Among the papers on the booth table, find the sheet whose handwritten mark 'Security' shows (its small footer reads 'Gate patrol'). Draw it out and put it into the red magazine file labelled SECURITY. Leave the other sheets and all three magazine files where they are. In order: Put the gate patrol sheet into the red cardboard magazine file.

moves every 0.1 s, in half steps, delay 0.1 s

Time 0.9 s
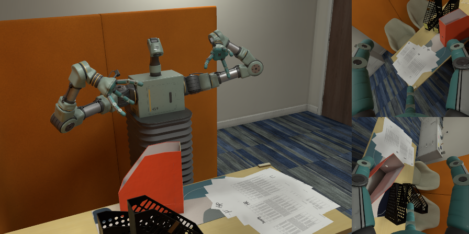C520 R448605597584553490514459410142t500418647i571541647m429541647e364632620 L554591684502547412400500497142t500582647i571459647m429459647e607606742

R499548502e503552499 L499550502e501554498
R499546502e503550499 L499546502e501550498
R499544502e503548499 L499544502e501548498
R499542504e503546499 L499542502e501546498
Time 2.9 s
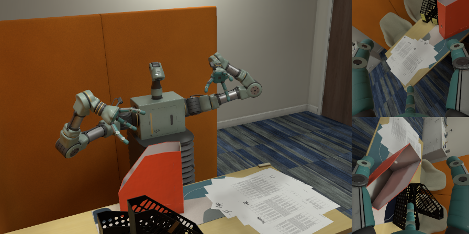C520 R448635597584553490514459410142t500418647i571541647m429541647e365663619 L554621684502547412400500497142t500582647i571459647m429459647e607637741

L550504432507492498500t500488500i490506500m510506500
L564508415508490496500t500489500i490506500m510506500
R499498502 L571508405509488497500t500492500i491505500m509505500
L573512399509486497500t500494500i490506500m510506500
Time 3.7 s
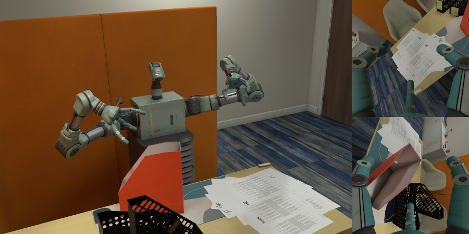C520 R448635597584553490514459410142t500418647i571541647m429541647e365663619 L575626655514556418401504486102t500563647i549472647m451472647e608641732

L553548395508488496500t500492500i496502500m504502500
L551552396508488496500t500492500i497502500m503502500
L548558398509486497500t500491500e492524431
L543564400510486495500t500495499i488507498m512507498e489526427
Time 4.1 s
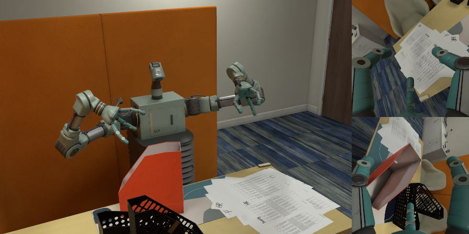C520 R448635597584553490514459410142t500418647i571541647m429541647e365663619 L585635636521561423402507479084t500553647i542476647m458476647e607644722

L541570402512486495500t500499500i499500500m501500500
L538574403510486495500t500499500
L537578407512486495500e482516436
L534580410512486495500m497499500e479504439
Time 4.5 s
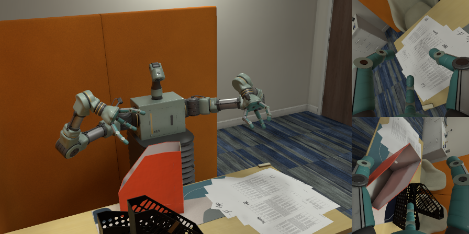C520 R448635597584553490514459410142t500418647i571541647m429541647e365663619 L593647618528566430405511472075t500549647i538478647m462478647e605648710

L535582413512484495500e477498440
L533586414512484495500e472496435
L534590418513482493500e468494434
L533592420514482494500e460494425
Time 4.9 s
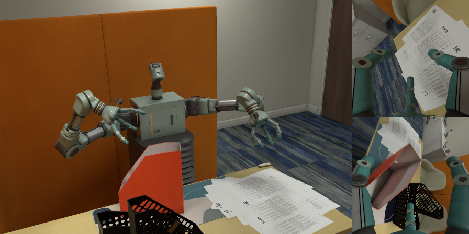C520 R448635597584553490514459410142t500418647i571541647m429541647e365663619 L601665600537571440409517463078t500547647i540477647m459477647e600648696

L533592422514480494500e452498418
L532594424516480495500e441502406
L531592428517480493500e432510403
L530586436516480495500e423512399
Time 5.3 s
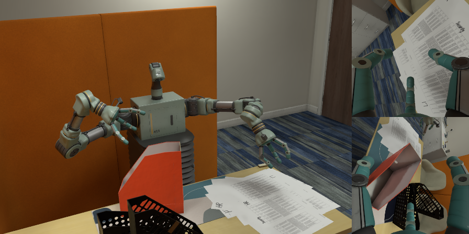C520 R448635597584553490514459410142t500418647i571541647m429541647e365663619 L606680587546574450413524456078t500547647i540477647m459477647e593647685

L524568449514482494500
L518548462509486497500
L510526480505492497500
hold
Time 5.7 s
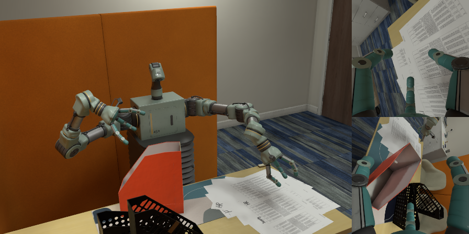C520 R448635596584553490514459410142t500418647i571541647m429541647e365663619 L611694577553577463420531449078t500547647i540477647m459477647e581649670

hold
hold
hold
L499498502
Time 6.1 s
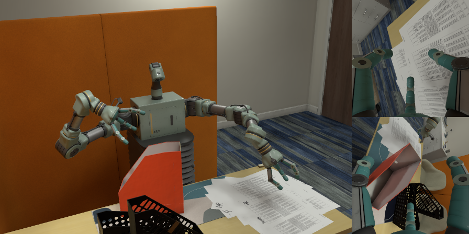C520 R448635597584553490514459410142t500418647i571541647m429541647e365663619 L612696576554577465421532448078t500547647i540477647m459477647e579651668

hold
L501510504
L506530508
L512554514
L516574515
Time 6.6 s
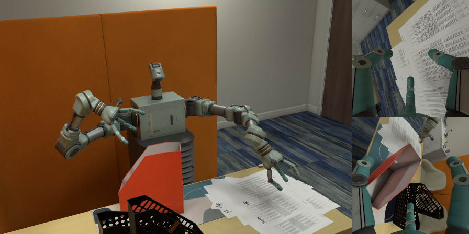C520 R448635597584552490514459410142t500418647i571541647m429541647e365663619 L612698576554577465421532448078t500547647i540477647m459477647e579652668

L517584518
L518586516
L516576515
L513560512
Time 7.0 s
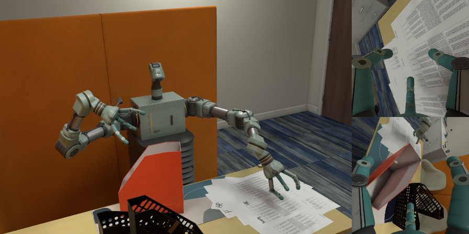C520 R448635597584553490514459410142t500418647i571541647m429541647e365663619 L615712579554577465421532448078t500547647i540477647m459477647e582660670

L507542511e497522497
L504530508e494512494
L501522504
L499518502
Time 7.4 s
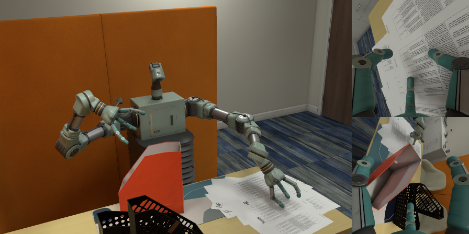C520 R448635597584553490514459410142t500418647i571541647m429541647e365663619 L617722580554576465421532448078t500547647i540477647m459477647e582664671

L499516502
hold
hold
hold
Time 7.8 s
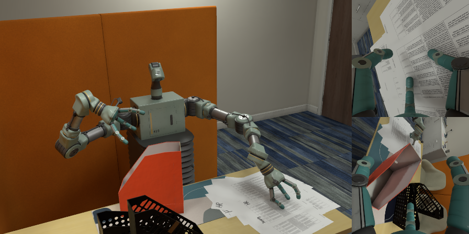C520 R448635597585552490514459410142t500418647i571541647m429541647e365663619 L617723580554576464421532448077t500546646i540477647m460475646e582665670

Lm499503501
hold
L503508505t500502501m498504501
L503504505
L501502504t500503500
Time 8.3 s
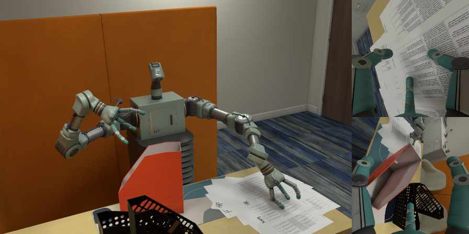C520 R448635597584552490514459410142t500418647i571541647m429541647e365663619 L617723580554576465421532448077t500546647i540477647m460475647e582665670

Lm498504500
hold
hold
hold
Lt500496500i496503500m504504500
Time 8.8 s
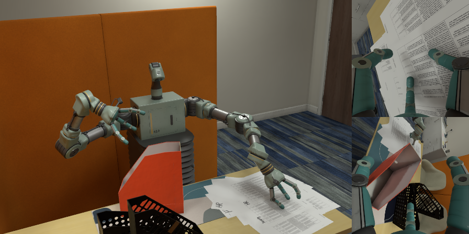C520 R448635597584552490514459410142t500418647i571541647m429541647e365663619 L617723580554576465421532448078t500548646i540477647m460477647e582665670

L499504504t500495500m504503500
L499506504i496503500
L498506506t500495500i495503500m504503500
Lt500495500i495503500m504503500
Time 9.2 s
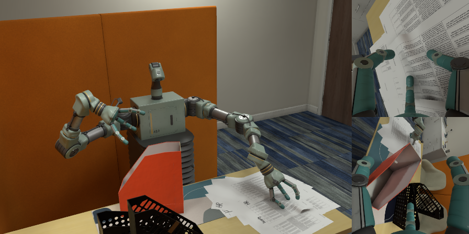C520 R448635597584552490514459410142t500418647i571541647m429541647e365663619 L616723580554576465421532448070t500544646i537479647m463478647e582665670

L498506508t500495500i495503500
Lt500495500i495503500m504504500
L498506506t500495500i495503500m504504500
L498506506t500495500i495503500
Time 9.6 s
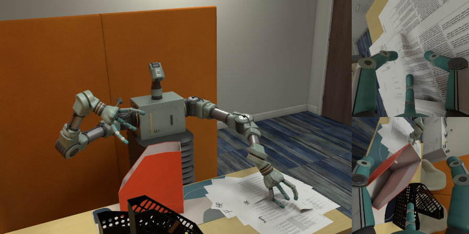C520 R448635597584553490514459410142t500418647i571541647m429541647e365663619 L616724580554576464421532448058t500538646i531482647m468480647e583665671

Lt500495500i495503500m504504500
L500506508t500495500i495503500m504504500
L500506508t500496500i495503500
L500506508t500496500i495503500m504504500
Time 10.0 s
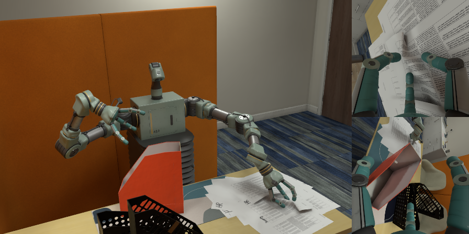C520 R448635597584552490514459410142t500418647i571541647m429541647e365663619 L615724580554576464421532448047t500532646i525486647m472482647e583665671

L498506506t500496500i495503499m504504500
L498506506t500496500i495503499
L498506506t500496500i495503500m504504500
L498506508t500496500m504504500
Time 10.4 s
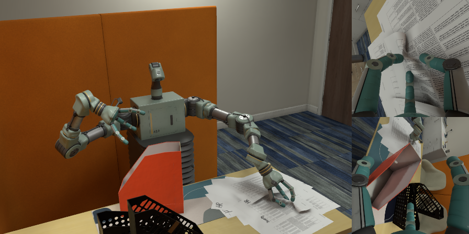C520 R448635597584552490514459410142t500418647i571541647m429541647e365663619 L615724581554576464421532448038t500528646i521488647m476485647e583665671

Lt500495500i495503500m504504500
L498508508t500495500i493504499m504504500
Lt500495500i497502499m505504500
L500508508t500494499m505504499
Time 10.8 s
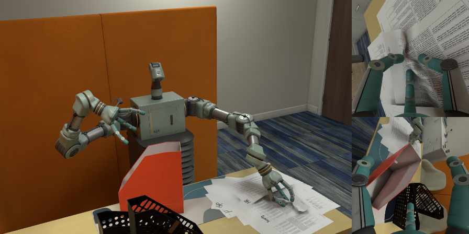C520 R448635597584552490514459410142t500418647i571541647m429541647e365663619 L614725581554576464421532448032t500525647i520488648m480487647e583665672

L500510508t500494499i498502498m505504499
L500510508t500494499m505504499
Lt500499500m504504500
L500510508i497502499m504504500
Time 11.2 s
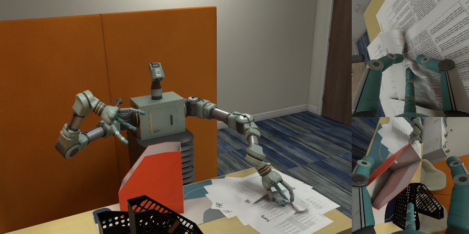C520 R448635597584552490514459410142t500418647i571541647m429541647e365663619 L614725581554576464421532448027t500522647i521487648m485489647e583665672

L498510508m505505500
L498512508m506505499
L498512508m506505499
Lm507505499
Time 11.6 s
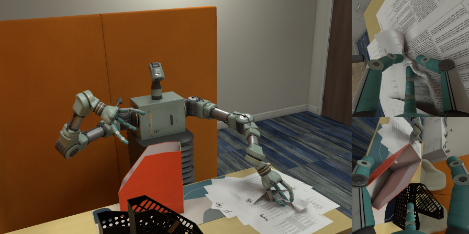C520 R448635597584552490514459410142t500418647i571541647m429541647e365663619 L614725581554576464421532448024t500521647i521488648m488492648e584665672

hold
Lm507504498
Lm507504498
Lm506504499
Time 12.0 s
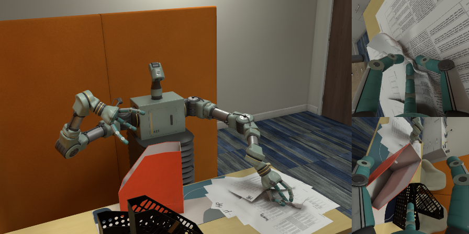C520 R448635597584552490514459410142t500418647i571541647m429541647e365663619 L614725581554576464421531448017t500520646i519488647m494496647e584666672

hold
Lt500489495i483510491m515509489
Lt500476488i468519478m528517473
Lt500468479i461523465m535521458
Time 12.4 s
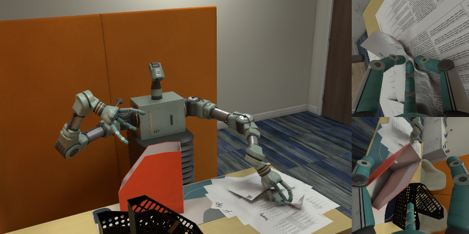C520 R448635597584552490514459410142t500418647i571541647m429541647e365663619 L614725581554576464421531448006t500517645i512492644m501499645e584666672

L500506506t500471481i468519470m531520462
Lt500473482i468518471
Li469517472
hold
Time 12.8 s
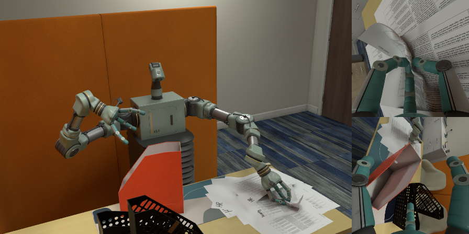C520 R448635597584553490514459410142t500418647i571541647m429541647e365663619 L614726582554576464421532448002t500513643i510495643m502499644e584666672

hold
L510496495495498496500
L520490483490496493500t500474483
L528482471484494491500e477504478
L530478465481494488500e472496475
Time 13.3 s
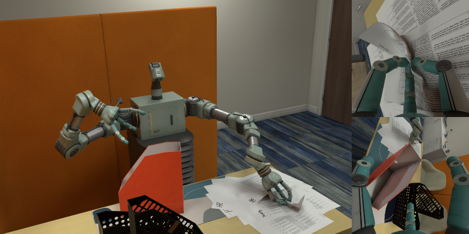C520 R448635597584553490514459410142t500418647i571541647m429541647e365663619 L615725580556574463422532446001t500513643i510495643m502499644e583666672

L533474462477492487500e468496473
L535472461474492483500e465506470
L540472458470490480500e455514463
L541470456469490480500e446522458
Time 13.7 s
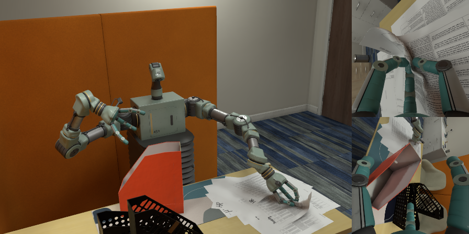C520 R448635597584553490514459410142t500418647i571541647m429541647e365663619 L621722573563565457427530439001t500513643i510495643m502499644e579666667

L535462463472492481500m532520463e449516463
L527450473479494485500e458508472
L517442486488496492500e474488482
L507444498e490476491
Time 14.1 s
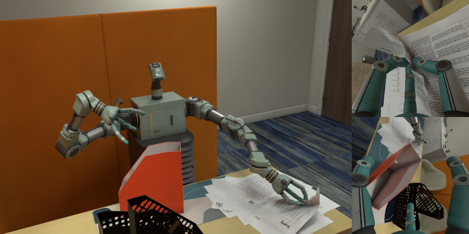C520 R448635596584553490514459410142t500418647i571541647m429541647e365663619 L628715565572549451434527430001t500514643i509495643m502500644e571667661

L501460504
hold
hold
hold
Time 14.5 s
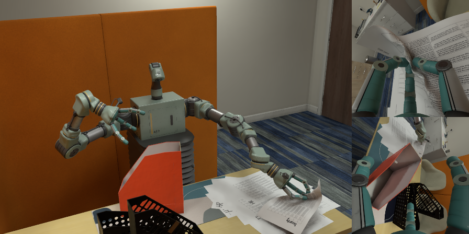C520 R448635597584552490514459410142t500418647i571541647m429541647e365663619 L629708564573547451435526429001t500514643i509495643m502500644e571663661

hold
hold
L498496508
L497494510
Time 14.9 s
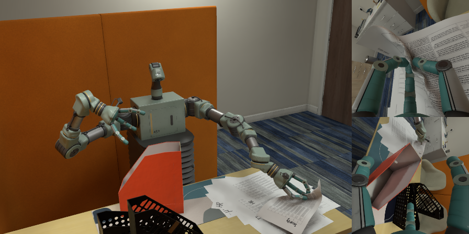C520 R448635597584553490514459410142t500418647i571541647m429541647e365663619 L629708564573547451435527429001t500514643i509495643m502500644e571663661

hold
hold
hold
hold
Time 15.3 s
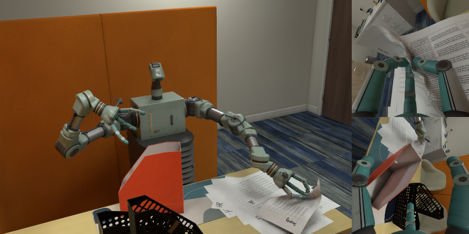C520 R448635597584553490514459410142t500418647i571541647m429541647e365663619 L629708565573547451435527429001t500514643i509495643m502500644e572662662

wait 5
R501492503e503496499 L500492506e495502496
R501480503e503484499 L500482506e495492496
R501466504e503470499 L501466504e493478496
R501454504e505460497 L499454504e493468496
R501444504e506452495 L499444504e493458496
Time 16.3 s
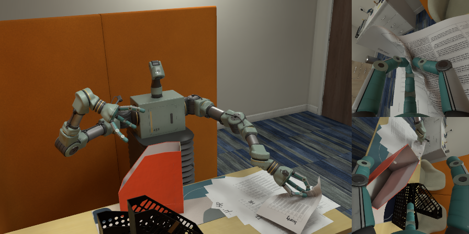C520 R448631597584552490514459410142t500418647i571541647m429541647e365659619 L629703565573547451435527429001t500514643i509495643m502500644e572658662

R501444503e508452494 L498444506e495456496
R501446503e506450495 L500446506e493456496
R501446503e503450497 L500446506e494458494
R501450504e503452499 L501448504e492460493
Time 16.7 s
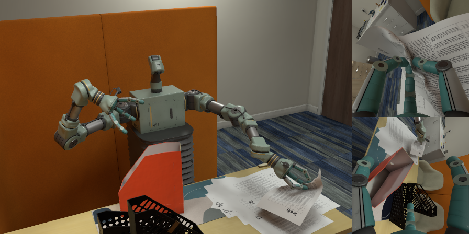C520 R448622596584552490514459410142t500418647i571541647m429541647e366652618 L629695565573547451435526429001t500514643i509495643m502500644e573650662

R501452504e503456499 L499452504e491462495
R501456504e503458499 L498456506e493464496
R501450503e503452497 L498450506e493458496
R501452503e503456499 L500452506e493462496
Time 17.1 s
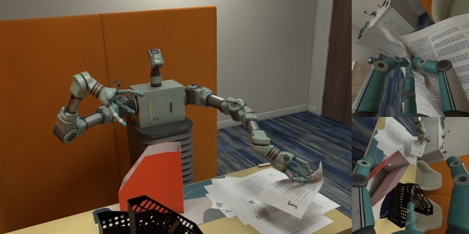C520 R448614597584553490514459410142t500418647i571541647m429541647e366643619 L629686565573547450435527429001t500514643i509495643m502500644e573642662

R501448503e503452499 L501448504e491460495
R501446504e504450499 L499448504e491460495
R503444505e503448499 L501444504e491456495
R501446504e503450497 L500446506e491454495
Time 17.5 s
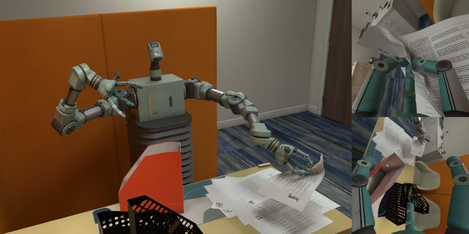C520 R448605596584553490514459410142t500418647i571541647m429541647e365634619 L629677565573547450435526429001t500514643i509495643m502500644e573633662

R501448503e505452497 L500446506e493456496
R501450503e503454497 L498448506e493460496
R503456503e503458499 L498456506e493466496
R501468504e499468502 L500468506e490474493
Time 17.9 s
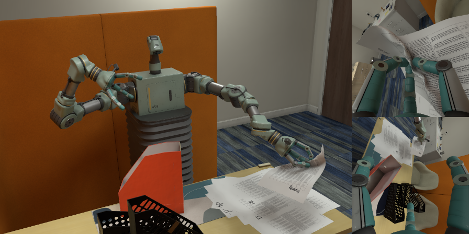C520 R448596596584553490514459410142t500418647i571541647m429541647e366625619 L629668565573547451435526429001t500514643i509495643m502500644e573624662

R501480504
hold
hold
hold
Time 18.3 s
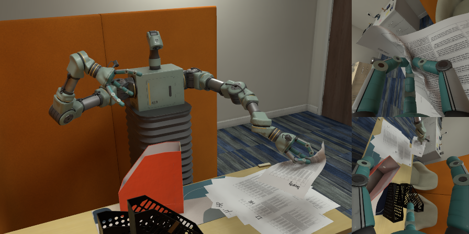C520 R448593597584553490514459410142t500418647i571541647m429541647e365621619 L629666565573547451435526429001t500514643i509495643m502500644e572619662

hold
hold
hold
hold
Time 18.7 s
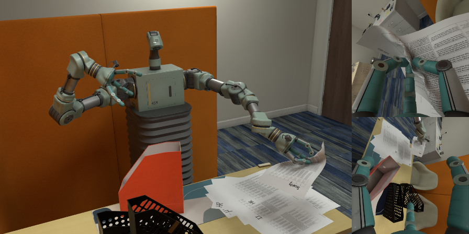C520 R448593596584553490514459410142t500418647i571541647m429541647e365621619 L629666565573547451435527429001t500514643i509495643m502500644e572620662

hold
hold
hold
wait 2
R513494493506506500500t500508500i493496500m507496500 L485486516498504508500
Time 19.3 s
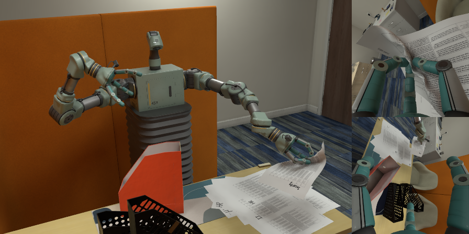C520 R448593596584553490514459410142t500418647i571541647m429541647e365621619 L629666565573547451435527429001t500514643i509495643m502500644e572620662

R526492483514512502500t500512500i490494500m510494500 L468474530497508516500
R542488471524518503500t500511500i490494500m510494500 L447464549496512526500
R552486466530522505500t500509499i491495499m509495499 L429468562496516534500
R558486461534526504500t500506500i491495500m509495500 L410476573494518538500
